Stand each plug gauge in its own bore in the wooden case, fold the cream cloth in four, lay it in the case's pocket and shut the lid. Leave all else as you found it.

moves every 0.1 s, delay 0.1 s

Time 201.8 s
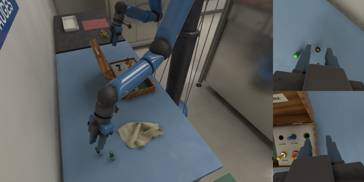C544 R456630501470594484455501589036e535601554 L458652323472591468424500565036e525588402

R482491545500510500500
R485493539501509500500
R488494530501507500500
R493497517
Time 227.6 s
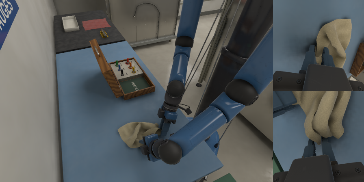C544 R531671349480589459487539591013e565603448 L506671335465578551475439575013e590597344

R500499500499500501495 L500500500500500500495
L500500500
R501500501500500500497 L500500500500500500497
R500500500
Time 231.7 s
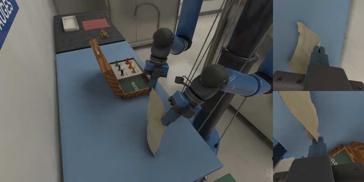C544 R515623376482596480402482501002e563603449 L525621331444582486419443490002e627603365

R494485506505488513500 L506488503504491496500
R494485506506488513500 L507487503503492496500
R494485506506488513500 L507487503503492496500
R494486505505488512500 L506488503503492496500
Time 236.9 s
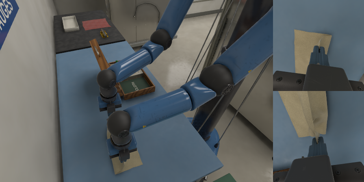C544 R471655361496600499405496469002e528584417 L488655312498600499405497469002e561579340

R527521510 L525521509
R520519507500500499500 L519519507
R515516505 L514515505
R511512504 L510511503
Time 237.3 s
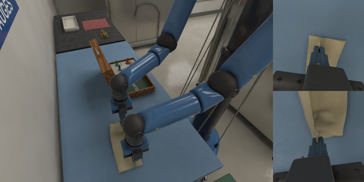C544 R482664365499600500405499469002e535590423 L498664316499600500405499468002e571587344

R506506502 L506505502
L502501501
L500500500
hold
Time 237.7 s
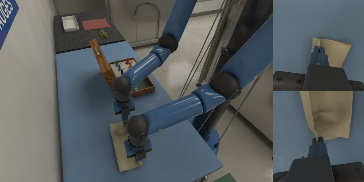C544 R484666366499600500405499469002e537592424 L500666316499600500405499468002e573589345

L500499500
R494491498 L495490498
R486480495500499499500 L488480495500499499500
R479473492500498500500 L481473492500498500500
R473472490500498502500 L476471491499497502500
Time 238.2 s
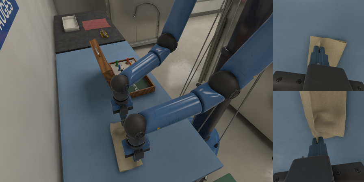C544 R481662365500600499405499468002e535590423 L498662315499600500405499468002e571587344

R469475488499497504500 L472474489498497504500
R467479487498496506500 L468480487498496507500
R466488487497496509500 L467491487496496511500
R467498487496497511500 L469502488494497514500
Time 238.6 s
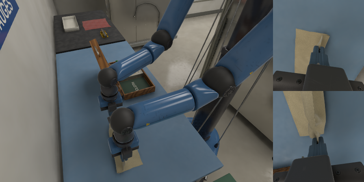C544 R468651359494600498407494464002e528584417 L485651310493600498407493463002e563581340

R471504489495498511500 L475510490493497516500
R477508491495498511500 L482513493493498516500
R486512494495498512500 L498513499495498512500
R496515498494497514500 L514511505497498508500
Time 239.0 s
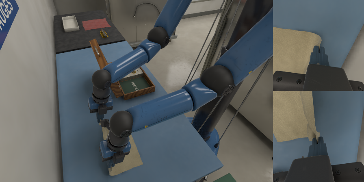C544 R455652354479597491411477462002e524580414 L474654306472595488413470461002e563581341

R513515505495497512500 L526510511497498506500
R529512511496497508500 L533510514497497506500
R534513514496498508500 L535512514496498507500
R534515513496499510500 L532515513495499509500
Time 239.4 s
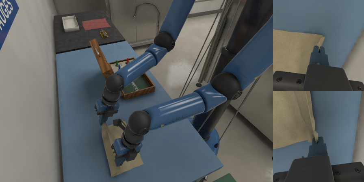C544 R459658356464592483417460460002e535590423 L483659310463591482418459459002e579593348

R529515512496499510500 L528515511496499509500
R523514509496499508500 L523513509496499508500
R518512507496499506500 L517511507497499506500
R514509505497499505500 L513509506498500504500
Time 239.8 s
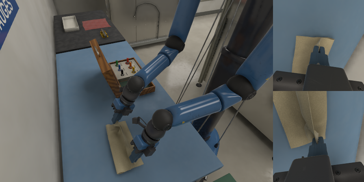C544 R472665361452585476424447462002e550599435 L496665315452584476425446461002e598601355

R508505503 L508505503
L503501501499500501500
hold
hold
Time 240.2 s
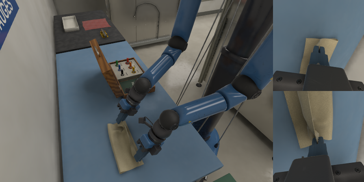C544 R476667362449582474427442463002e554601439 L500667316449582474427443463002e603602357

R500500500500500500540 L500500500500500500540
L500500500
hold
hold
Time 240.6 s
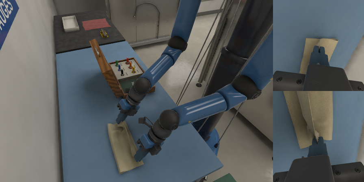C544 R476667362449582474427443463002e554601439 L499667316449582474427443463002e603602357

hold
hold
hold
hold
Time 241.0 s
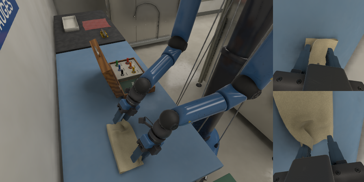C544 R476667362449582474427443463042e554601439 L499667316449582474427442463042e603602357

R504497502 L505497502
R515490506 L518489507
R524485509500502500500 L528484510500502500500
R526483508501506498500 L529484508498508498500
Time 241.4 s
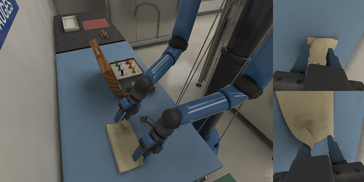C544 R479665363449582474427443463042e556601442 L503665317449582474427443462042e608603358

R520484503501510497500 L525489502496513497500
R510489497501514495500 L516495497496516496500
R501493492501516494500 L509499493495517496500
R497495490501517493500 L505501491495517496500
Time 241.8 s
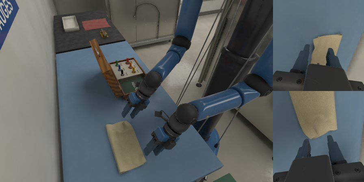C544 R488659365449584482420446473042e559602443 L514660319448583479420444479042e617603362

R498496490501517493500 L505500491495517495500
R499495491500517493500 L506496491495518494500
R499494491499517494500 L507494491495517494500
R499494491499517494500 L508492491495516493500
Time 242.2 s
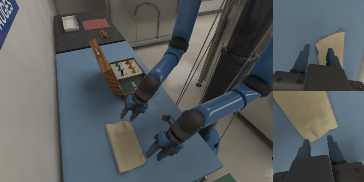C544 R486657361456589495411455495042e553599433 L516660315450585487414450506042e616603361

R499494490499517493500 L508491490495516492500
R499494489498517493500 L507489489495516491500
R499495489497517494500 L507487488494515491500
R500494490497517494500 L508486488494515491500
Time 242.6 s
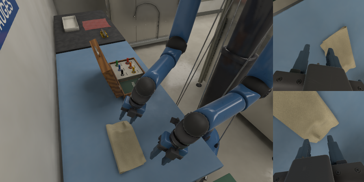C544 R486654356465593504409465521042e547594423 L520656311457590492413461531042e613603358

R501493490497517494500 L509486488493515491500
R500493490497517495500 L509487488492515492500
R500494489496517495500 L507487488492515493500
R500494488495517495500 L507489487492515494500
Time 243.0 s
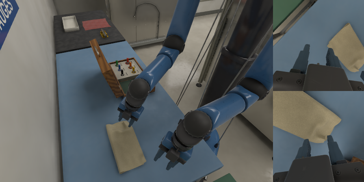C544 R486652352474596508415474546042e542590416 L523650305467594491419477555042e609603355

R500494489495517495500 L506489487491516496500
R499494489495517496500 L506489487491516497500
R498494488495516496500 L506489488491515497500
R499494488495516496500 L506490489492512497500
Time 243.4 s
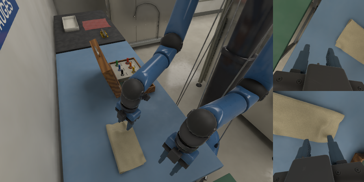C544 R486649347483598506429484568042e538585411 L526645300471595486434491575042e608602354

R499494488494517497500 L504493492494509498500
R498494487494517497500
R498494488494516498500
R499494489495514498500 L500499500
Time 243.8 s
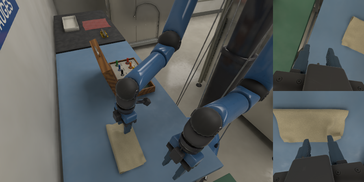C544 R485647341490599501449494585042e535581407 L528642296471594482445500584042e608602354

R499495492496511499500
R500498496497506500500
hold
hold
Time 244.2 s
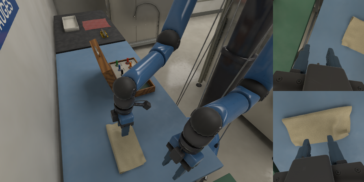C544 R485645337491600497463500593042e534580406 L528641296471594481445500584042e608602354

hold
R500501500 L500502500
R500507500e499506499 L500507500e501507501
R500515500e499514499 L501515501e501516501
